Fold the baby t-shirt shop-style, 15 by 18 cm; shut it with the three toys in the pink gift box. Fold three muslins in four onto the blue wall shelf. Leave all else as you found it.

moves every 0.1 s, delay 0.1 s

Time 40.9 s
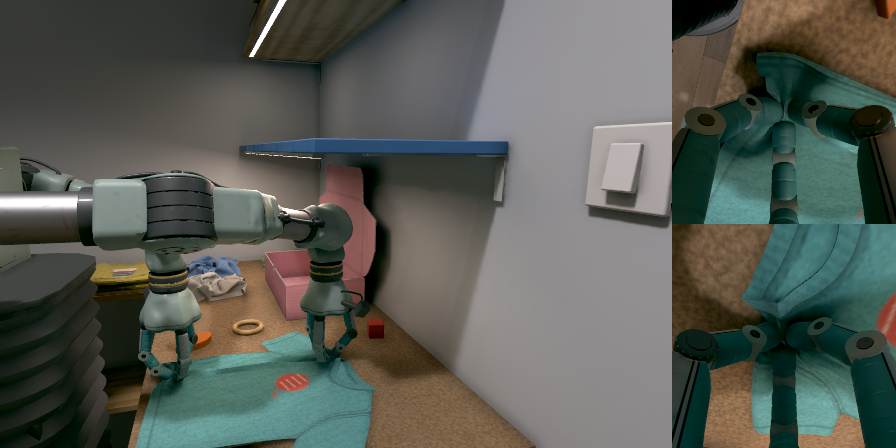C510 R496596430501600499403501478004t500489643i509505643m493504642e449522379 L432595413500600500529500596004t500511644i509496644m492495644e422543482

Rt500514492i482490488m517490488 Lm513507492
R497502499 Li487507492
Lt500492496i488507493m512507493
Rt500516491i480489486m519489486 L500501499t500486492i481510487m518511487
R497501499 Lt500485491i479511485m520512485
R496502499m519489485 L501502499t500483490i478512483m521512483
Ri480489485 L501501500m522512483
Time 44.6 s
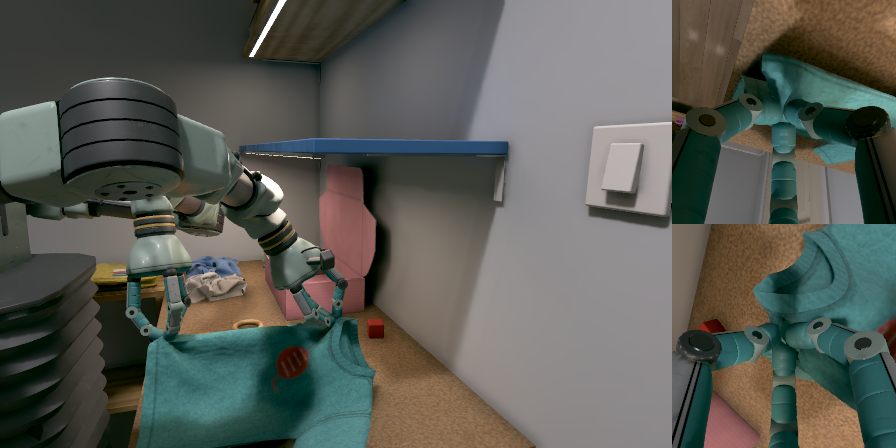C510 R498571416552584513418554481002t500490643i509505643m493504643e450500343 L435570399515596475530519593002t500509644i508496643m492495643e424537480

R502483483501500494500 L502483484495500498500
R502484484501500494500 L503484484495500497500
R502485483501500494500 L503485484496500497500
R502485483501500495500 L503484484496500497500
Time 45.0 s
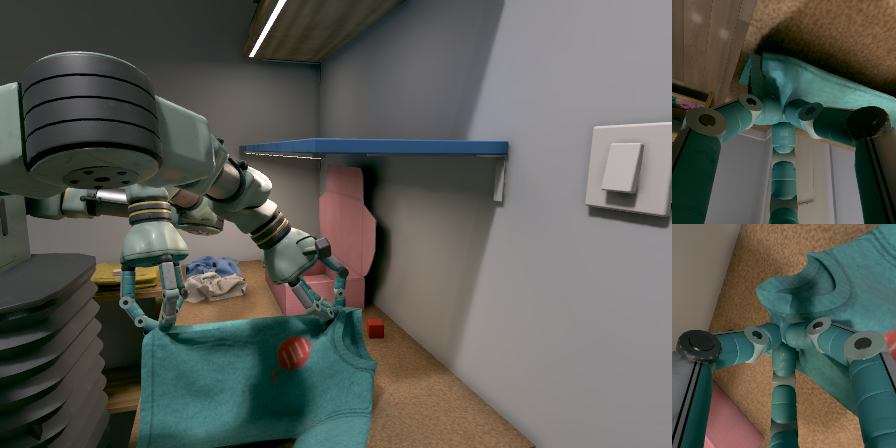C510 R499564410559579514423561482002t500490643i509505643m493504643e449497336 L437564393518593469531524592002t500509644i508496643m492495643e425535476

R503485483501501495500 L502485483496500498500
R503485483501500495500 L502486483496500498500
R502487484501500496500 L502487484497500498500
R502488486501500497500e495496487 L502488487497500498500
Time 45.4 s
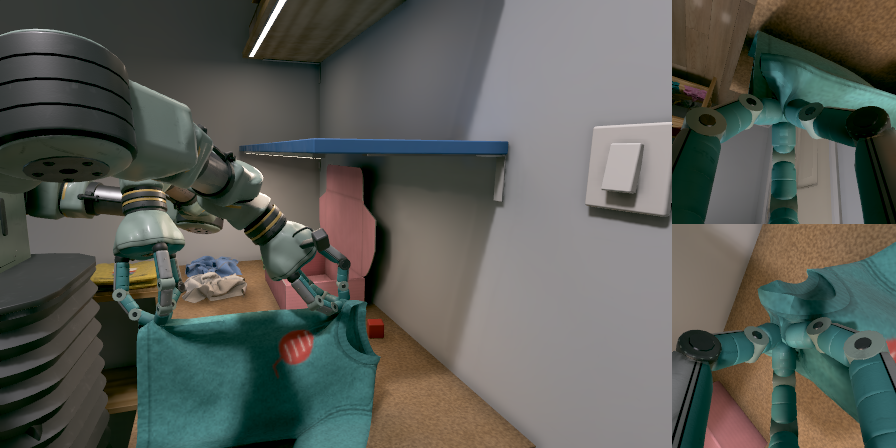C510 R501559403565575515427567483002t500490643i509505643m493504643e447495329 L438559386521591465532528591002t500509644i508496643m492495643e427533471

R501492490500500498500 L501491490
R500494494500500498500 L501494495498500499500
L500497498
hold
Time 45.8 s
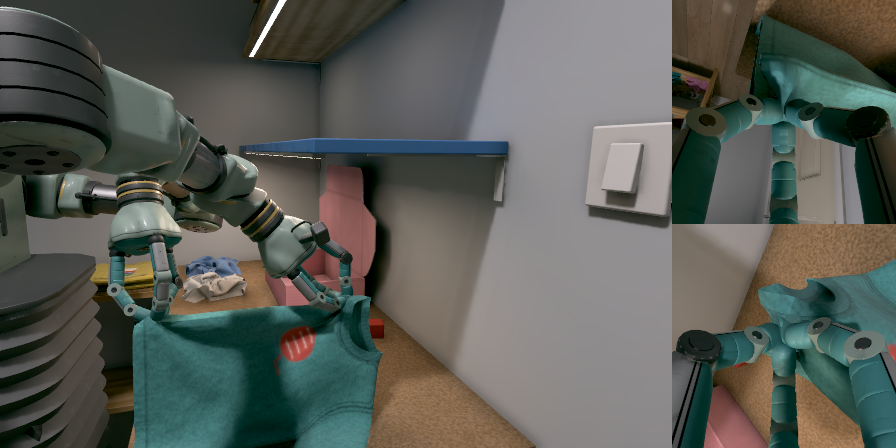C510 R501556399567572516429569483002t500490643i509505643m493504643e445493324 L439556382522590462532530590002t500509644i508496643m492495643e427532467

hold
hold
R499498501
hold
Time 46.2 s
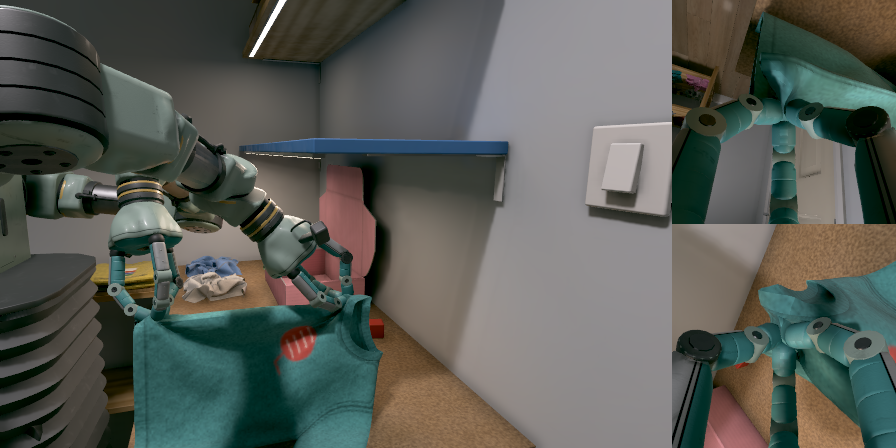C510 R502556399567572516430569484002t500490643i509505643m493504643e445493324 L439556382522590462532530590002t500509644i508496643m492495643e427532467

hold
hold
hold
R499501501 L498500501
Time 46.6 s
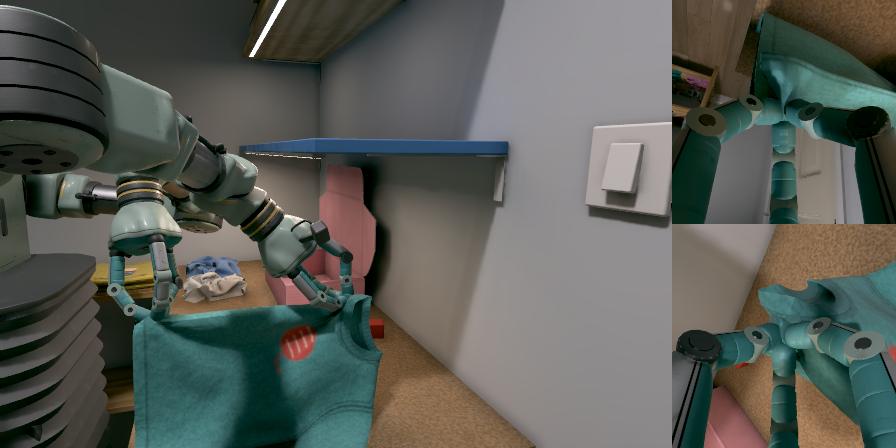C510 R502556399567572516430569484002t500490643i509505643m493504643e445493324 L439556382522590462532530590002t500509644i508496643m492495643e427532467

R499503501500500501500 L498503502
R498508502499500503500 L498508503500500501500
R498511504499500504500 L499512504
R498514506498500505500 L498515506500501502500
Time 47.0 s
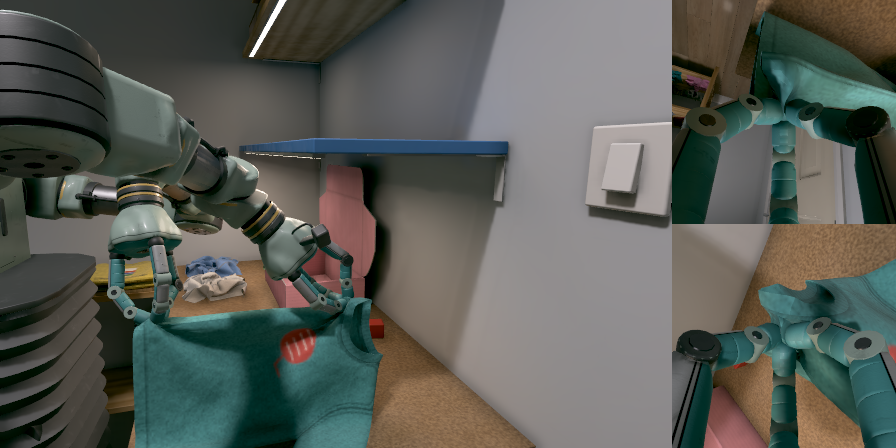C510 R502557399566573516429568484002t500490643i509505643m493504643e445494324 L439557382522590462532530590002t500509644i508496643m492495643e427534468

R498516508498500505500 L497516508
R497516511498500506500 L496516510501500502500
R496515513498500506500 L496515512501500502500
R496514514497501506500 L496515514501500502500
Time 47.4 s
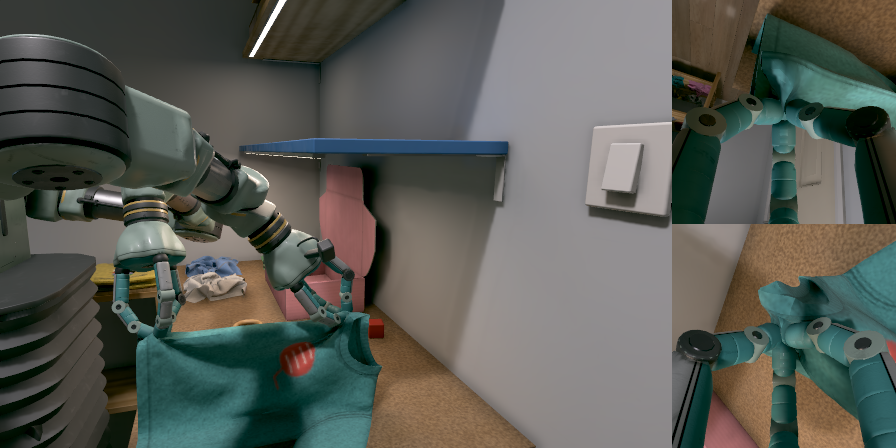C510 R501565402560579514423562482002t500490643i509505643m493504643e448497330 L438565385519590462532531590002t500509644i508496643m492495643e426539472

R496514514497501506500 L496515515501501502500
R495514515497500507500 L495515514501501502500
R496514515498500507500 L495514514501500502500
R496513515497500508500 L496514514501500502500
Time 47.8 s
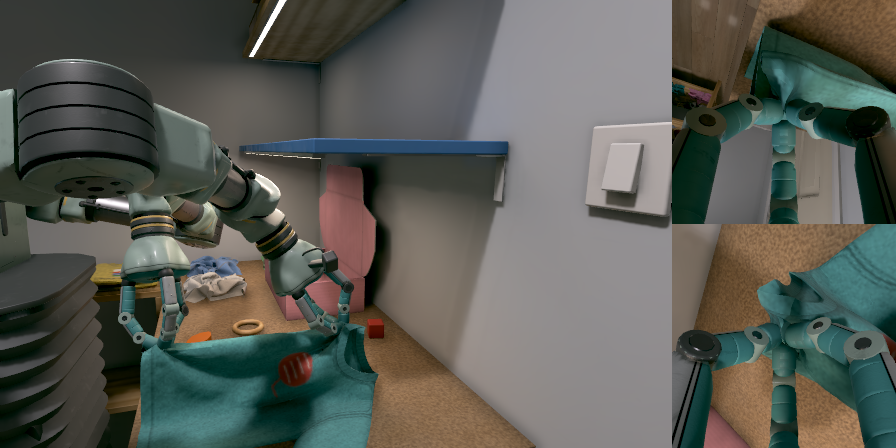C510 R500570407554584510419555481002t500490643i509505643m493504643e449499336 L437570390517591463532530590002t500509644i508496643m492495643e424543476

R496513515497500508500 L496514515501500502500
R496513515497500508500 L496514515
R496513515497501508500 L495513515501500501500
R496513515497501509500 L495513515502500502500
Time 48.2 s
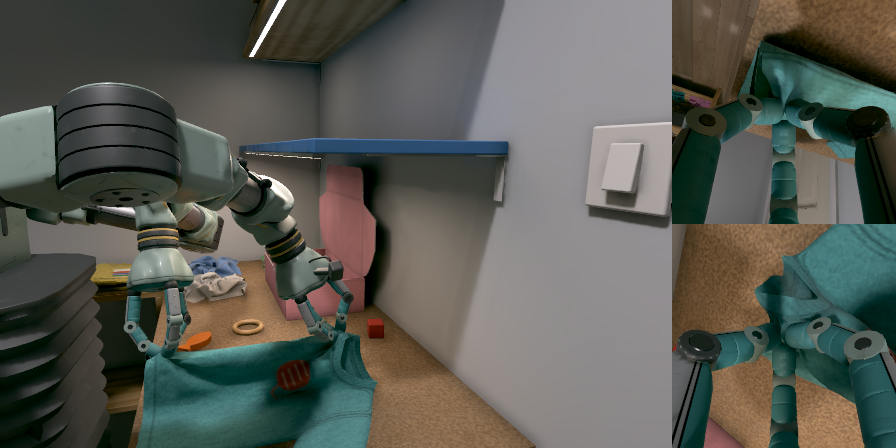C510 R499576412545589507413545479002t500490643i509505643m493504643e451502344 L436576395515592464531530590002t500509644i508496643m492495643e421547481

R496512515497501509500 L496513515
R496512516497500508500 L496513515502501502500
R496512516497500508500 L495512515
R496512516497500508500 L495512516501500502500
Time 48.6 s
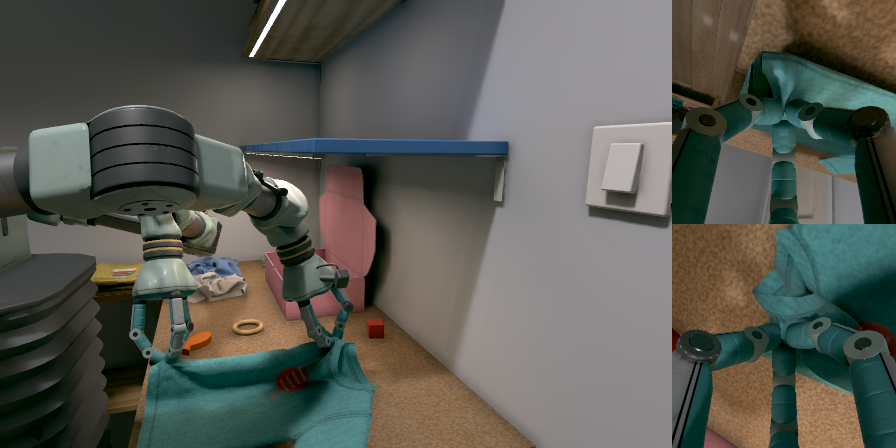C510 R497582418534594503408534478002t500490643i509505643m493504643e452505353 L435582401513593466531529591002t500509644i508496643m492495643e419550486

R496511516497501508500 L495512516501500502500
R495511517497500507500 L495512516502500502500
R495510517497500507500 L495511516
R496511517497500507500 L495510516502500501500
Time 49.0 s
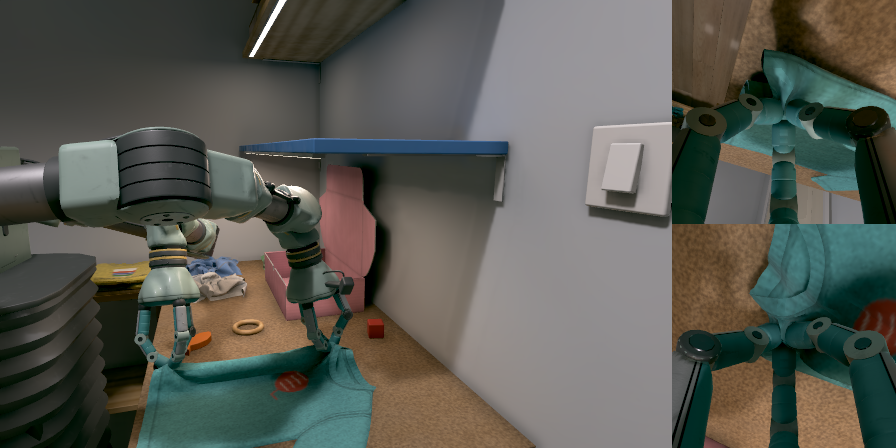C510 R496587424524597499405523477002t500490643i509505643m493504643e452510364 L433587407510594467530528591002t500509644i508496643m492495643e416553491

R496510516497501507500 L496510517
R496509517497501507500 L495509517501500502500
R495508517497501506500 L495509518502500502500
R495507517497500505500 L495507516
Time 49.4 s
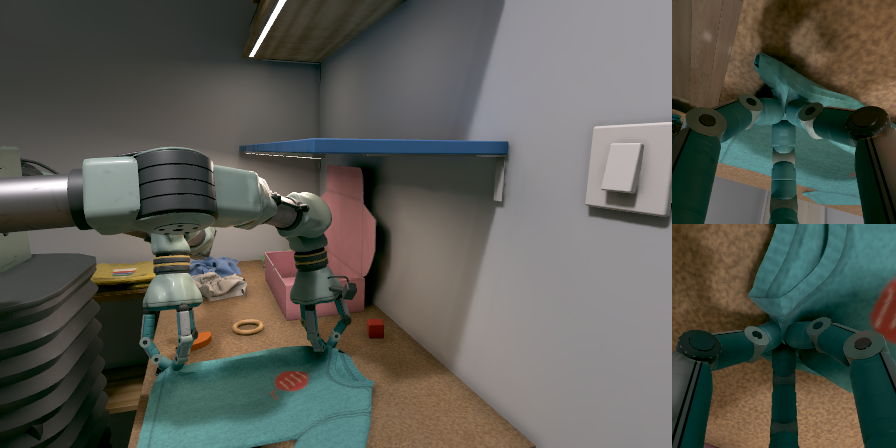C510 R494591431514599495403512477002t500490643i509505643m493504643e450515375 L432591414509595469530527592002t500509644i508496643m492495643e412555497

R495505514497500504500 L496505514502501501500
R496503510 L496503510
R497501506499500501500 L497501506
L498500503
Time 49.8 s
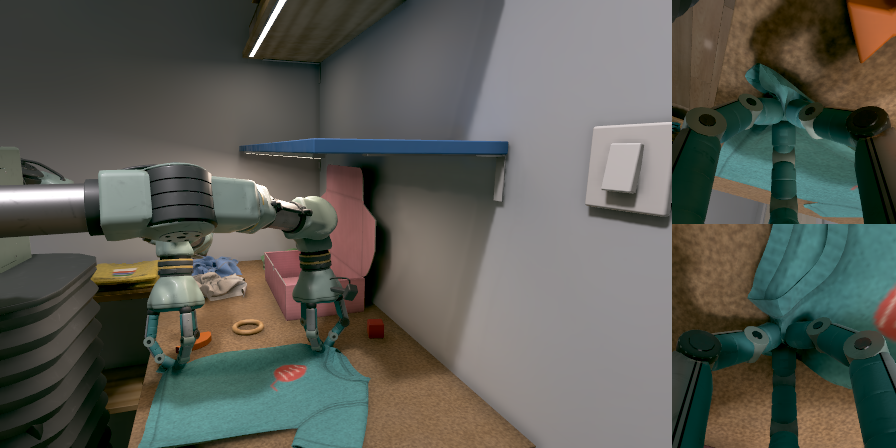C510 R493594437508599491403506477002t500490643i509505643m493504643e445520388 L430594420507595471530526592002t500509644i508496643m492495643e409555502

hold
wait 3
L500499499
L500499498
hold
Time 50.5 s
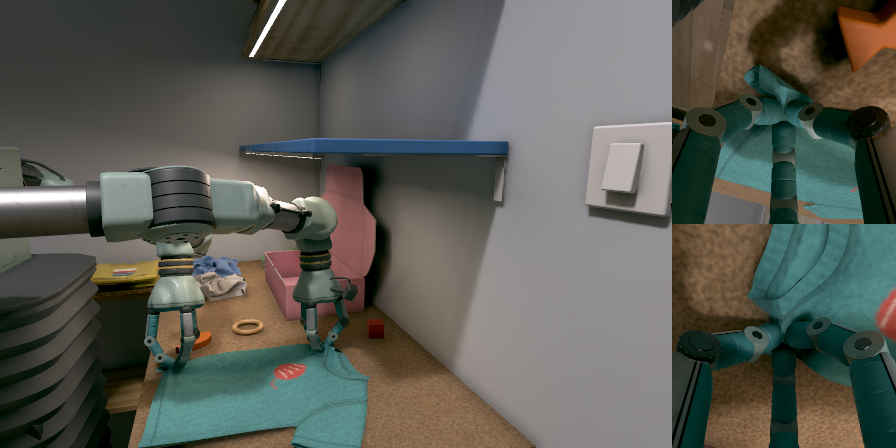C510 R493594437508599491403505477002t500490643i509505643m493504643e445520389 L430594420507596471530526592002t500509644i508496643m492495643e409555502

hold
R498499499
hold
R498499499500500501500
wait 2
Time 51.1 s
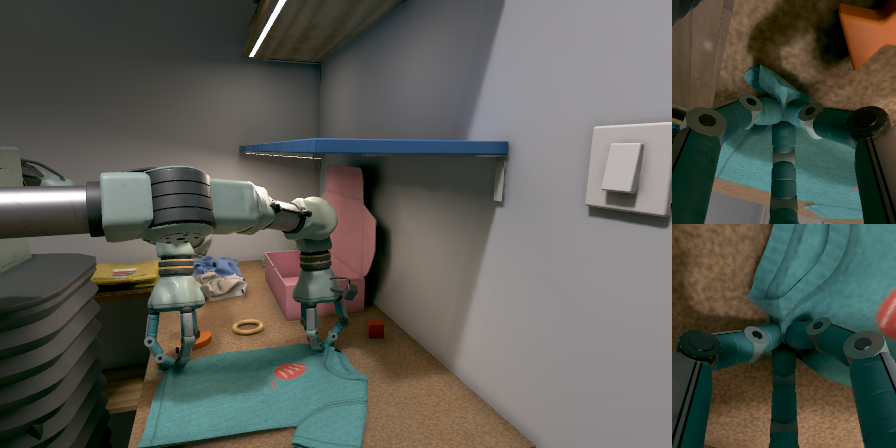C510 R493594438507599491403505477002t500490643i509505643m493504643e445521389 L430594420507596471530526592002t500509644i508496643m492495643e409555502

R499499498 L499499499
hold
R499498499t500515492i481490487m518490487 L498499498t500486492i481510487m518511487
R499498499t500513493i483491489m516491489 Lt500488494i483509489m516509489
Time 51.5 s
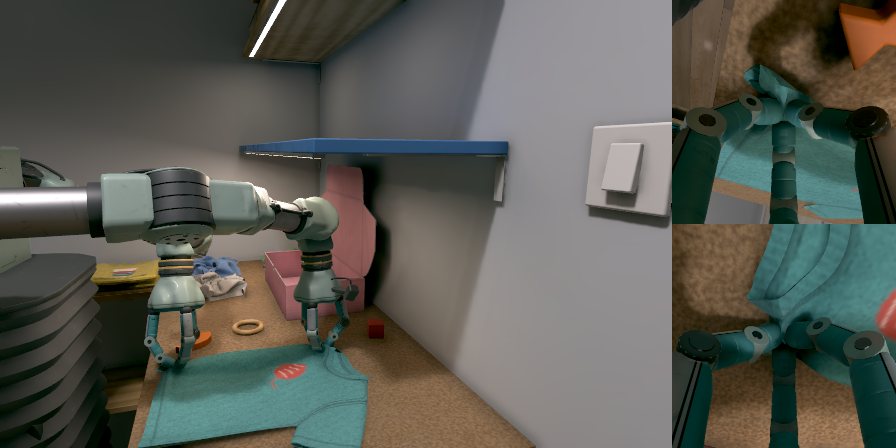C510 R493594437507599491403504477002t500490643i509505643m493504643e445521389 L430594420507596471530526592002t500509644i508496643m492495643e409555502

Rt500512494i485492490m514492490 L498499499t500490495i485508491m514508491
R499499498t500505498i492496496m506496496 L498499499t500496498i493504496m506504496
R499498499t500494502i504502502m494503502 Lt500506501i504497501m495498501
R499498499t500491502i507504503m491505503 Lt500509503i508495503m492495503
Rt500490502i509505503m490506503 Lt500509503i509494503m491495503
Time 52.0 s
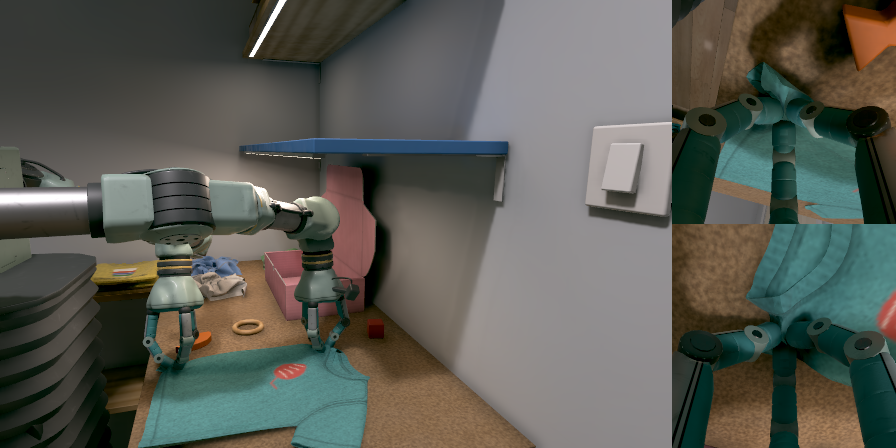C510 R493594438507599491403504477004t500489645i509505644m492505643e444521390 L430594420507596471530526592005t500511644i509496644m491495644e409555502

Rt500495501i506504502m493504502 Lt500508502i506496502
Rt500496501i505503501m495503501 L499498500t500511502i505497501m495497501
Rm496502501 Lt500511502
R498498498t500498500m496502501 Lt500510502i502499500
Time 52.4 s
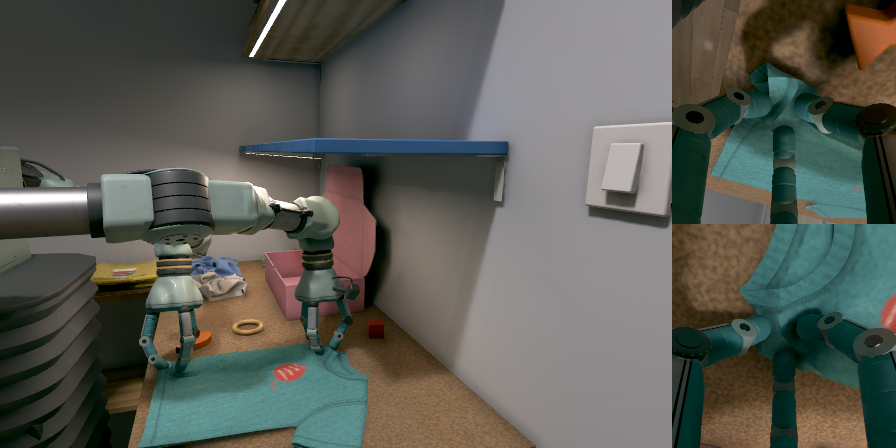C510 R494594438507599491403504477024t500480647i518510647m483510646e444521390 L430593420507596471530526592025t500520646i518490647m482490647e409555502

hold
Rt500497500i502501500m494503501 Lt500509502i502499500m498499500
R499498499i502501500m494504501
R499495498501500499500t500494500i505503500m492505501 L500495499502499501500t500512501i505497500m495497500
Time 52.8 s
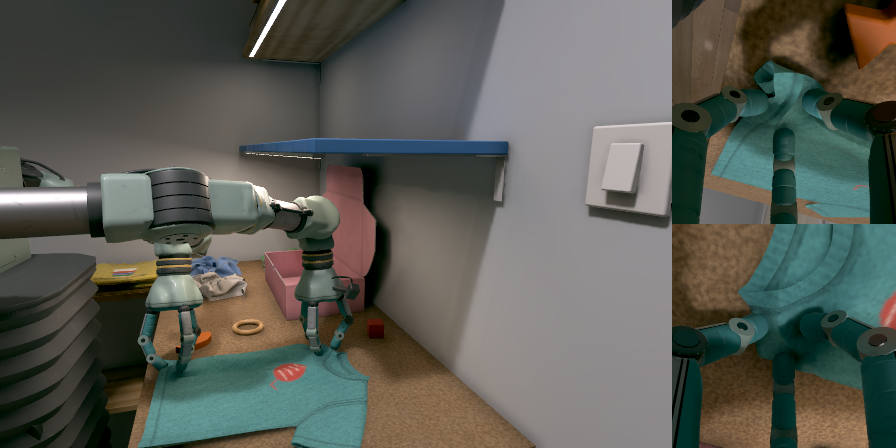C510 R494594438507599491403504477029t500478647i519511647m481511646e444521390 L430593420507596471530526592030t500524646i519489647m481489647e409555502

R498489497503500497500t500496500m493504500 L501488498505499501500
R499483493505500494500t500496500i504502500 L502481496508500502500t500510501i504498500m496498500
R498478490507499493500m500500499 L503475493511500502500t500500499
R498478486507499492500m502499500 L503473491511499503500t500495500
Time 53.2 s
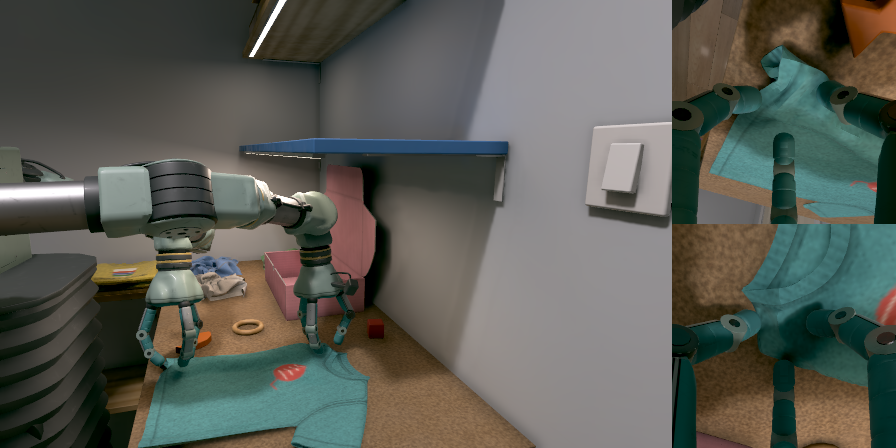C510 R494590437512599495403510477042t500472647i524514647m472516647e448514380 L430589420505597478529520594045t500536648i524486647m476486647e415547497

R499480483506500491500 L503475490510498503500t500493500
R500484480505500491500 L503478488508496503500t500495500
R500486476505500492500 L504479487507494502500
R500487470505499492500 L505481484507491502500
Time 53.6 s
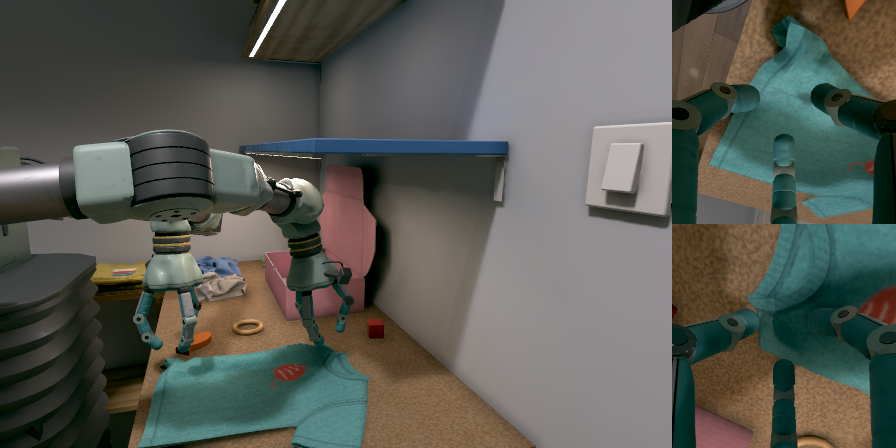C510 R494583431522598502405522478042t500471647i525514647m474515647e450509369 L432581416502599490526510596042t500530647i525486647m475486647e421538490

R500488465504499491500 L505482482506490502500
R501491463503500491500 L505485481505489501500
R501493465503500492500 L504488482503489501500
R501495471502500494500 L503491485502490500500
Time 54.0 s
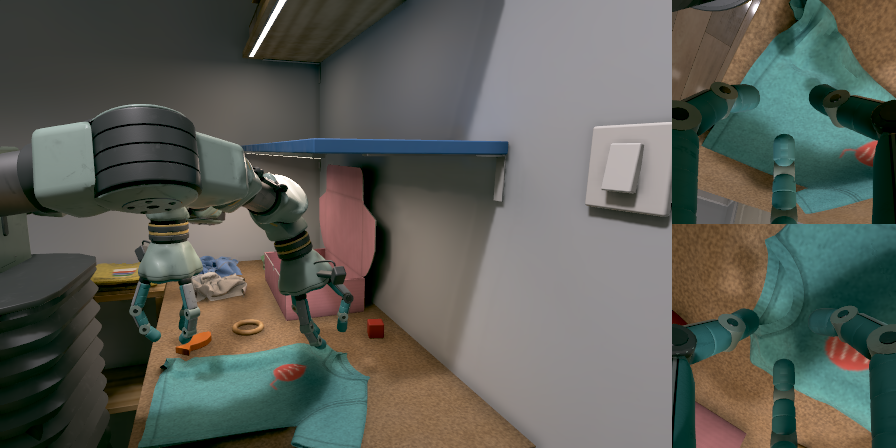C510 R495579419533594507408534479042t500471647i525514647m475515647e452504351 L434574410500600498514502599041t500529647i525486647m475486647e425530479

R500497479501500496500e498496480 L502493490501493500500
R500498488 L501496495500496500500
R499498495500500499500 L500498499500498500500
L499499500
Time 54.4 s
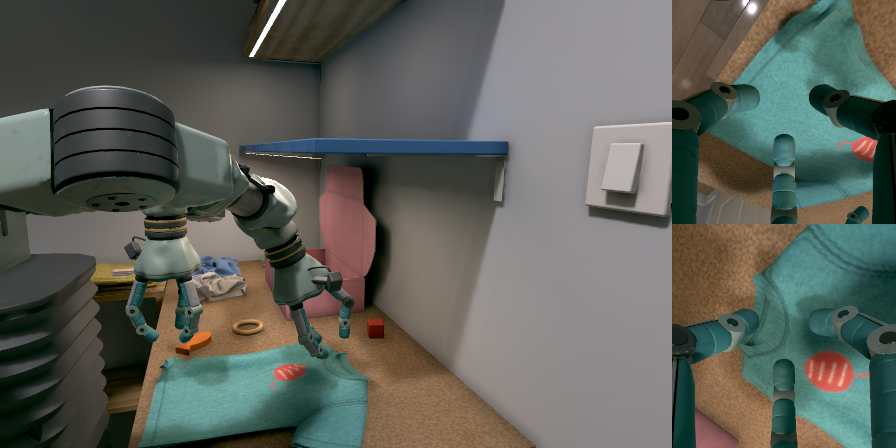C510 R496578410539592510411540479042t500471647i525514647m475515647e451502341 L435572406500600500504500600041t500529647i525486647m475486647e427528473

hold
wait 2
R499499501
R499499502 L498499502
R499499502
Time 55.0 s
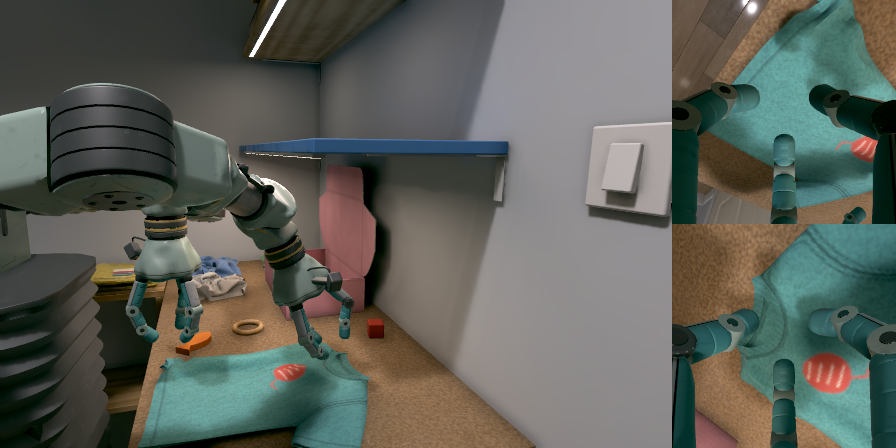C510 R496578410539592510411540479042t500471647i525514647m475515647e451502341 L435572405500600500503500600041t500529647i525486647m475486647e427528473

hold
hold
hold
L497505508500505500500
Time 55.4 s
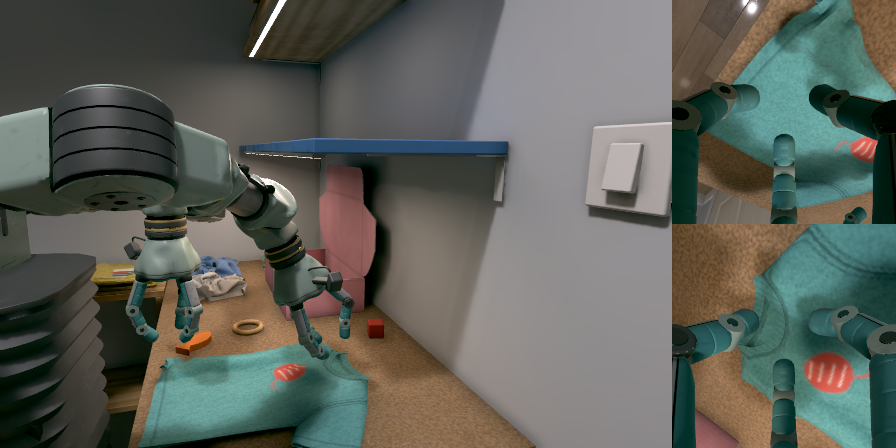C510 R496578410539592510411540479042t500471647i525514647m475515647e451502341 L435572406500600500503500600041t500529647i525486647m475486647e427528473

L496512516500510500500
L495517522500513500500
L495517522500513500500e492515524
L495517522500513500500
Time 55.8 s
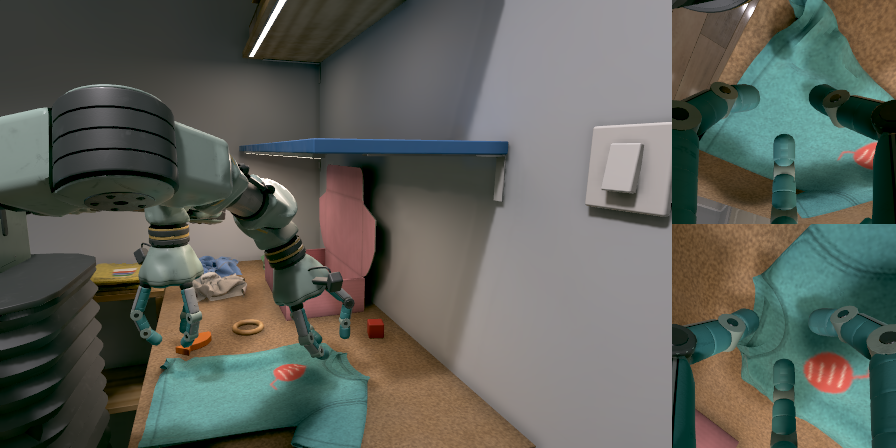C510 R496578410539592510411540479042t500471647i525514647m475515647e451502341 L434577411500600500516500599041t500529647i525486647m475486647e425530478

L495516521500512500500
L496510514500508500500
hold
hold
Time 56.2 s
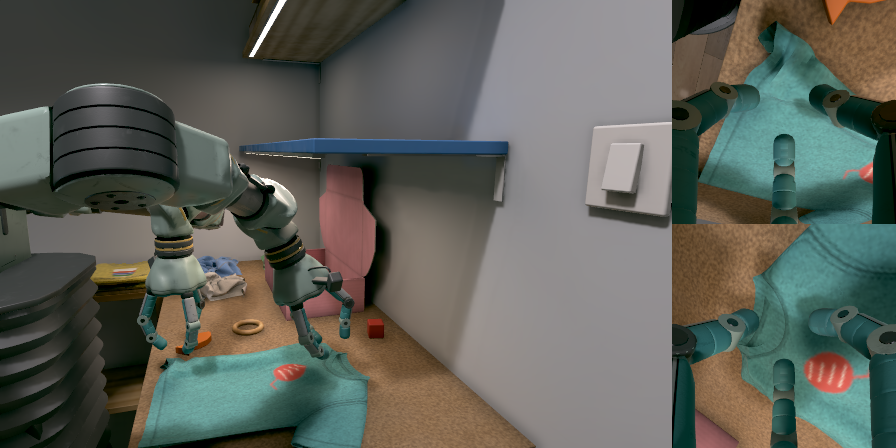C510 R496578410539592509411540479042t500471647i525514647m475515647e451502341 L433582418500600500529500596041t500529647i525486647m475486647e423535486

hold
L500499500
L499501500t500498500i499500500m501500500
L494509499500498500500
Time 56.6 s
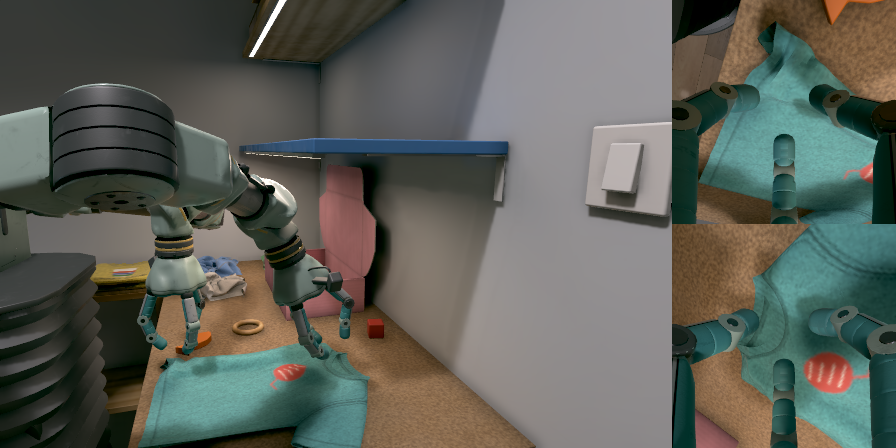C510 R496578410539592509411540479042t500471647i525514647m475515647e451502341 L433582418500600500529500596041t500529647i525486647m475486647e422535486

L488518498500496500500
L484525497500495500500t500496498i494503498m506503498
L485525498500495499500t500499500i499501500m502501500
L489516499
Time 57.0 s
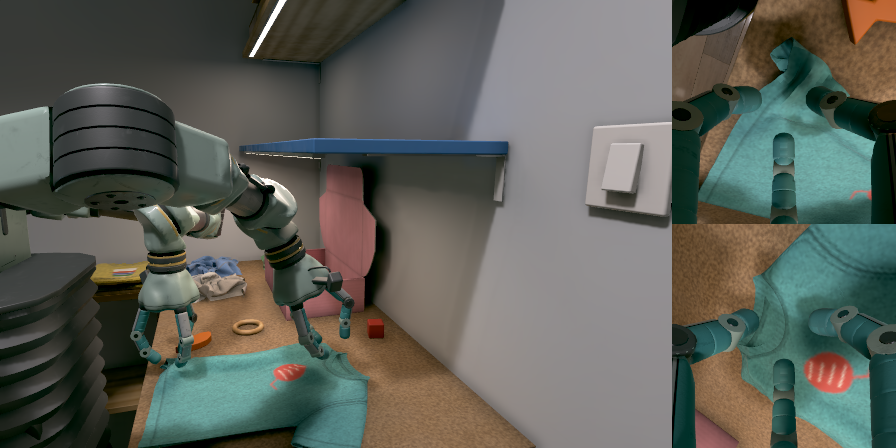C510 R496578410539592509411540479042t500471647i525514647m475515647e451502341 L428591417500600500523500597034t500525646i521487646m479488646e421542486

hold
L498500500m499500500
L499499500
hold
L499499500
L499500500
L499501500
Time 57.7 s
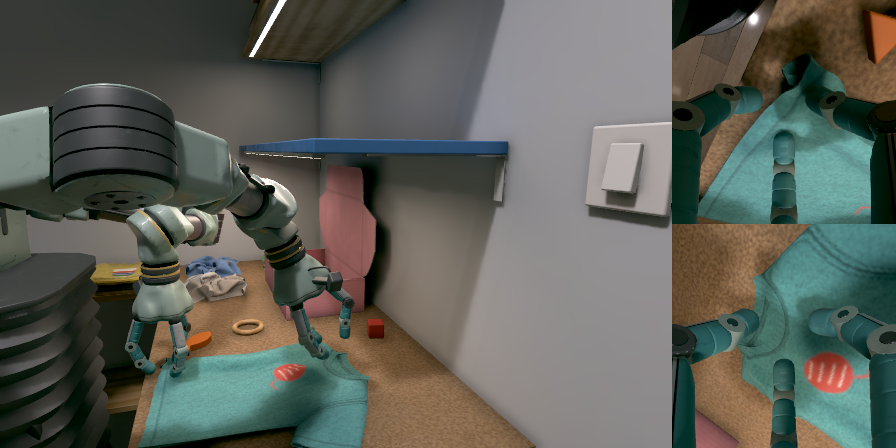C510 R496578410539592509411540479042t500471647i525514647m475515647e451502341 L427593417500600500522500597036t500526647i523487647m478487647e421543486

L499501500
L499501500
L499502500
L499502500
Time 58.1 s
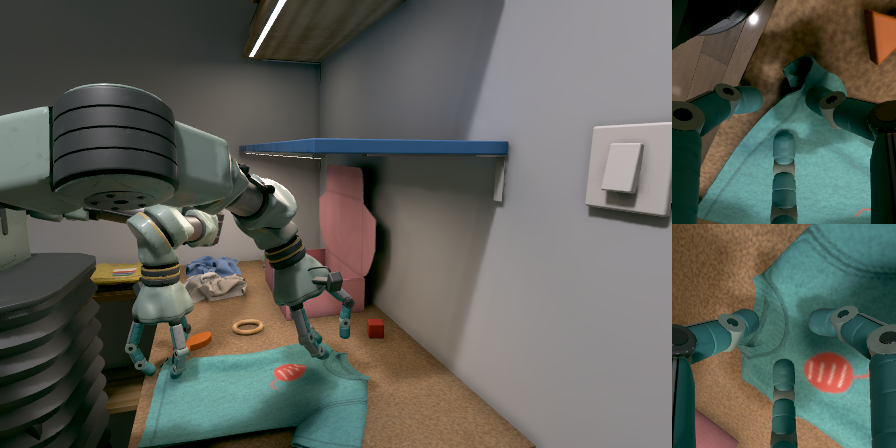C510 R496578410539592509411540479042t500471647i525514647m475515647e451502341 L427594417500600500522500597036t500526647i523487647m478487647e421544486

L499502500
L499502500
L499499500
hold
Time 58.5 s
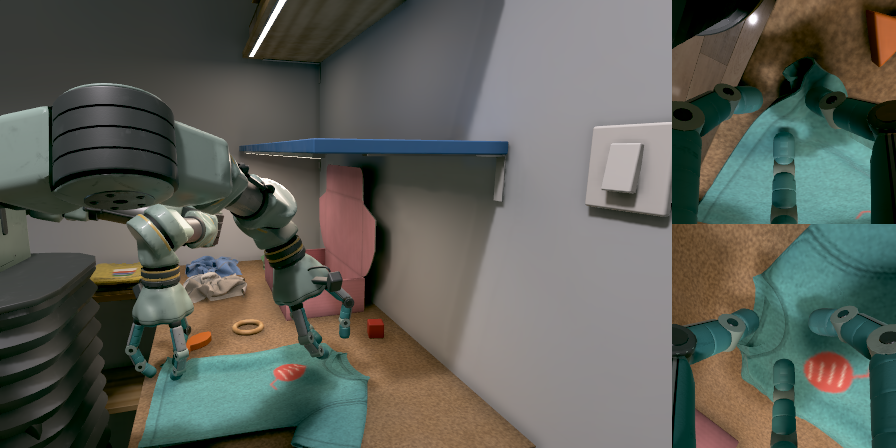C510 R496578410539592509411540479042t500471647i525514647m475515647e451502341 L427594417501600500522500598036t500526647i523487647m478487647e421544486

hold
hold
Lt500499500
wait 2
Lt500500499
L499500500
L499501500
Li499501500m501500500
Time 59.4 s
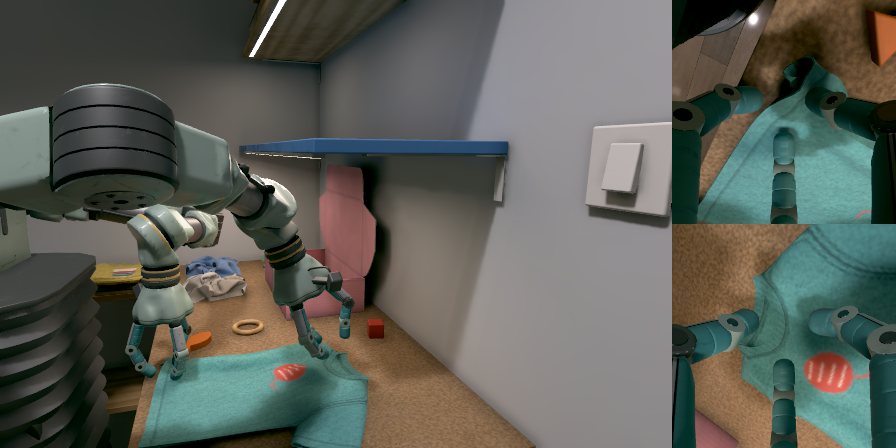C510 R496578410539592509411540479042t500471647i525514647m475515647e451502341 L427594417500600500522500597036t500526646i523487647m478487647e421544486

L499501500t500498500i496502499m504502499
Lt500492497i489507495m511506495
L499501500t500487495i482510491m517510491
L499501500t500487495i484509492m516509492
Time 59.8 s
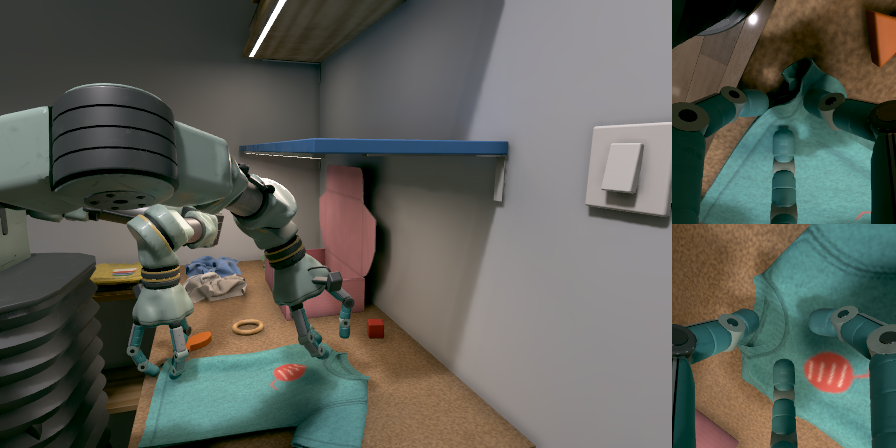C510 R496578410539592509411540479042t500471647i525514647m475515647e451502341 L427595417501600500522500598023t500522645i516491644m484491644e420544486

L499501500t500493498i492504497m508505497
Lt500500502i500500502m500500502
L499501500t500503503i502497503m498498503
L499501500t500504503i503497503m497497503
L499502500i503497503
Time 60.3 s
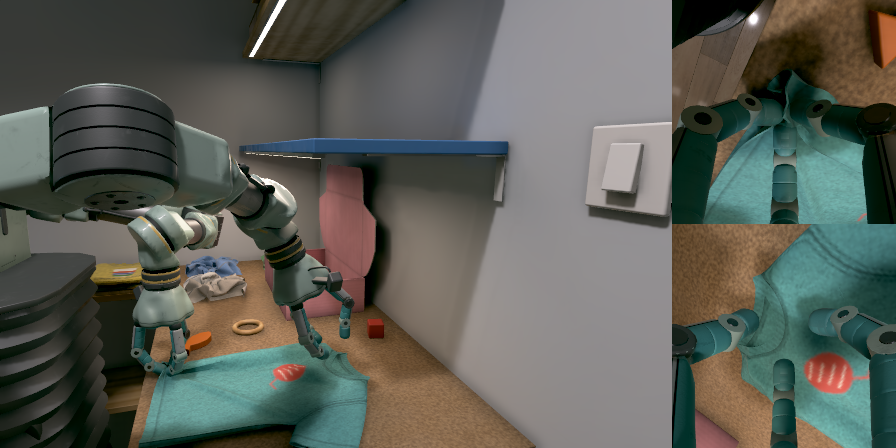C510 R496578410539592509411540479042t500471647i525514647m475515647e451502341 L427595417501600500522500597006t500514643i509496642m491495642e420545486

Lt500504503i503498502m497498502
Lt500505503i503498502m497498502
Lt500506503i505497501m495497502
L499501501t500508503i507496502m493496502
Lt500509503i507496502m492496502
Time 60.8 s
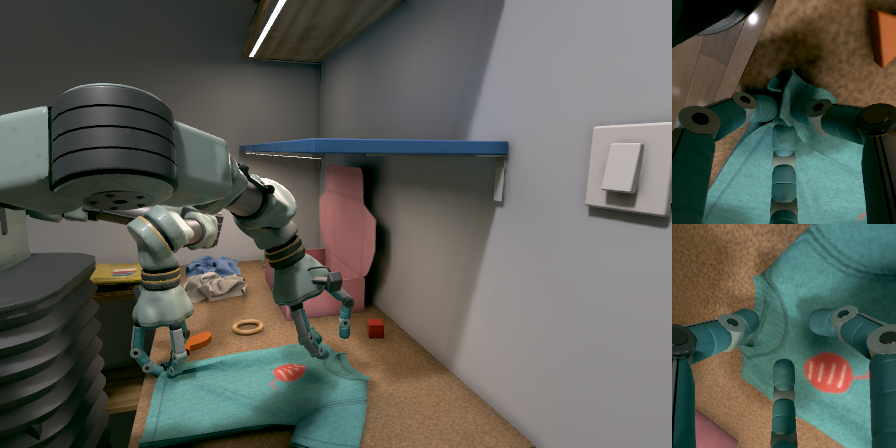C510 R496578410539592509411540479042t500471647i525514647m475515647e451502341 L427595417501600500522500597012t500514643i512493645m488493644e420545486

Lt500510504m492495503
L499502501t500508504i501499501m495497503
Lt500504502i498502499m500500501
L499502501t500499500i493504497m505503498
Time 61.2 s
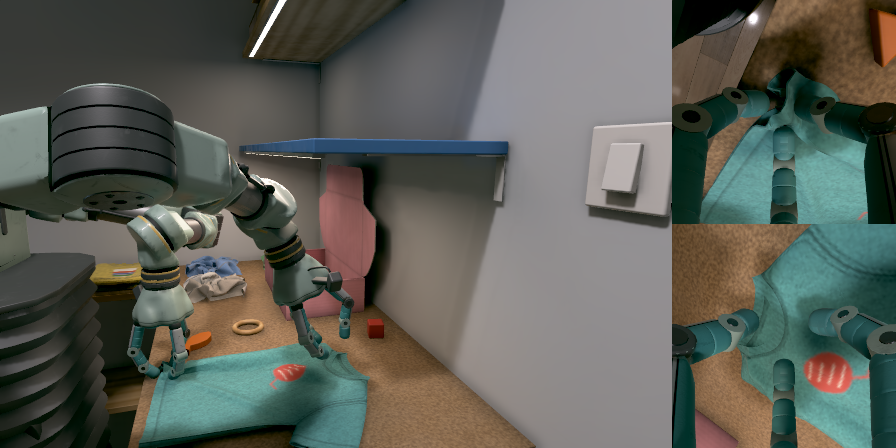C510 R496578410539592510411540479042t500471647i525514647m475515647e451502341 L427595417501600500522500597021t500517644i517490646m484491645e420545486

L499501501t500497499i490506495m508505496
Li493504497m507504497
Lt500494498i491505495m509505495
L498501500t500493498i492505496m509505496
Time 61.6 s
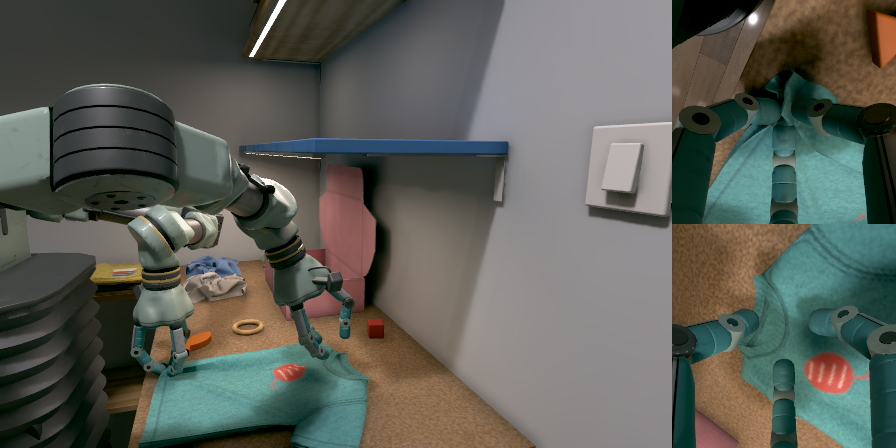C510 R496578410539592509411540479042t500471647i525514647m475515647e451502341 L427595417501600500522500598008t500515643i509495642m490495642e420545486

Li494503497m506503497
L499501500t500497500i496502499m505502499
Lt500499501i498500500m502500500
Lt500501501i500499501m500499501
Lt500500501i498500500m502500500
Li499500500m501500500
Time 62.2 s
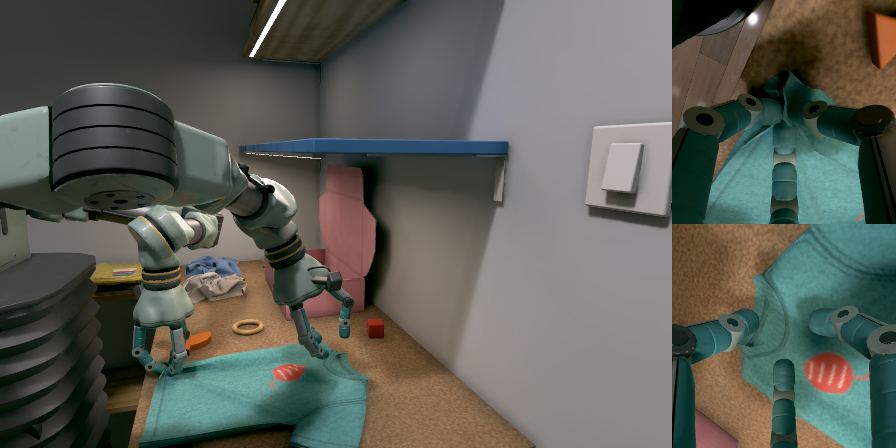C510 R496578410539592509411540479042t500471647i525514647m475515647e451502341 L427595417501600500522500598004t500511643i508496643m492496643e420545486

Lt500497499i494503497m506503497
L498501499t500494498i491505495m509505495
Lt500488494i484509490m516509490
Lt500487493i483509488m517509488
Lt500484491i480511485m520511485
Li479511484m521511484
Lt500484491
Li479512484
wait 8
L499497499
L499493499
L499486497
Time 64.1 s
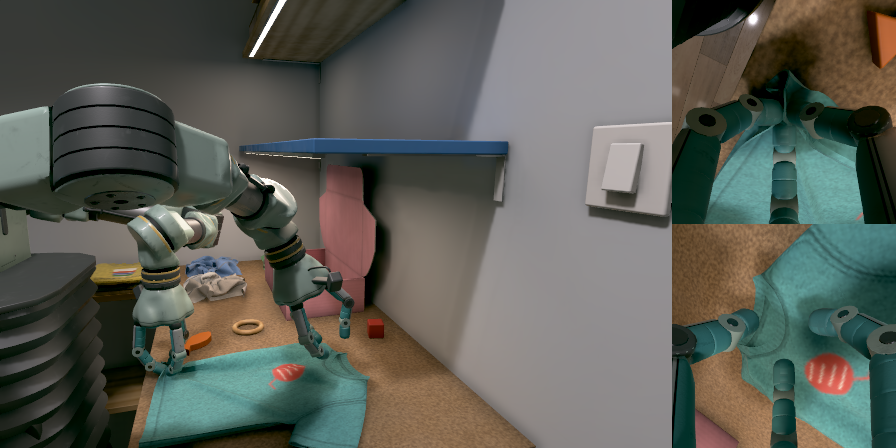C510 R496578410539592509411540479042t500471647i525514647m475515647e451502341 L427595417501600500522500598002t500510643i508496643m493496643e420545486

L498480496m521512484
L499477494
L499477493499500500500
L499479492496500500500
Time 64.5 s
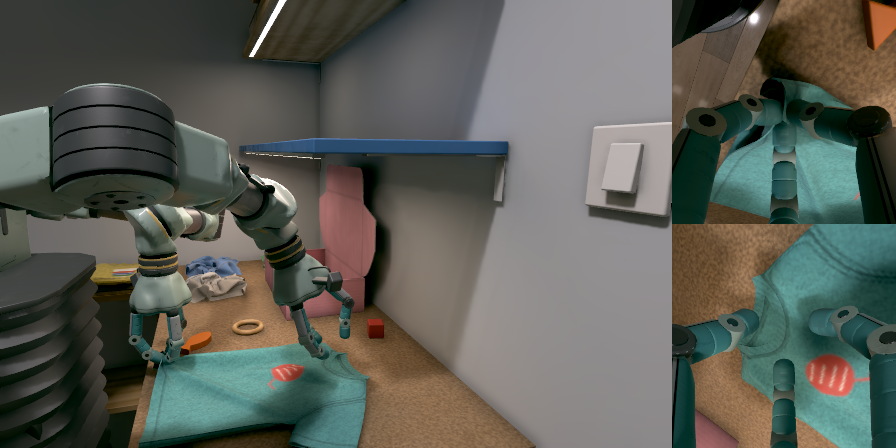C510 R496578410539592509411540479042t500471647i525514647m475515647e451502341 L427588415501600500522500597002t500510643i508496643m493496643e422541484

L499479491493500499500
L499480490490500498500
L500481489488500497500
L500486490488500497500
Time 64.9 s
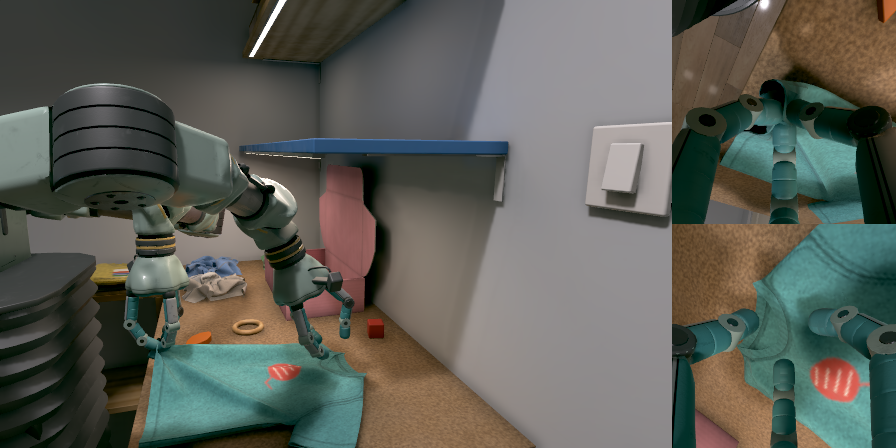C510 R496578410539592510411540479042t500471647i525514647m475515647e451502341 L427580411502599490522509597002t500510643i508496643m493496643e422539484

L499490493491500498500
L499494496495500499500
hold
L499498499499500500500
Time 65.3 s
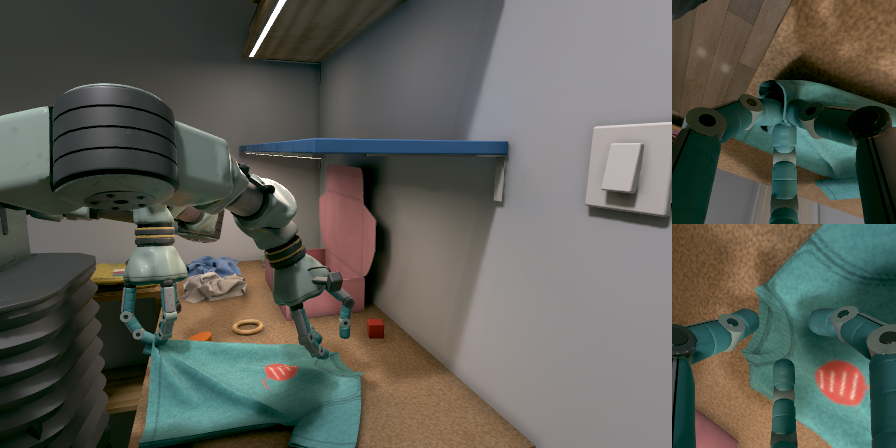C510 R496578410539592509411540479042t500471647i525514647m475515647e451502341 L428577408504598480523519596002t500510643i508496643m493496643e421542486

L499499500
hold
hold
hold
hold
